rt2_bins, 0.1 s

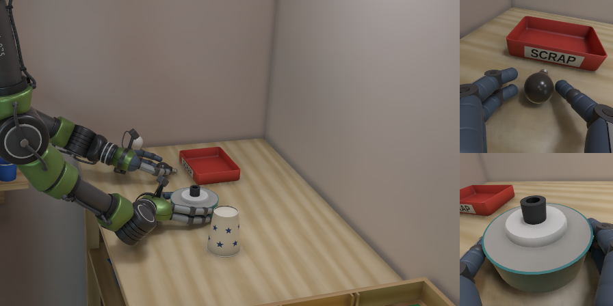R 545 -86 25, 94 27 -22, 27 -96 0, 112, tips 0 -64 145, 12 66 147, -12 65 147. L 555 151 22, 92 8 -37, 8 -100 0, 47, tips 0 33 146, 12 -31 147, -12 -31 146. Base. Camera -68 -1469 835, 42 81 -40, 90 -44 6

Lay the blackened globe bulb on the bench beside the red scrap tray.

0 128 128 128 128 128 128 58 128 128 128 128 128 128 128 128 128 125 128 132 128 129 127 158 128 129 128 128 127 129 128 127 128 128 128 128
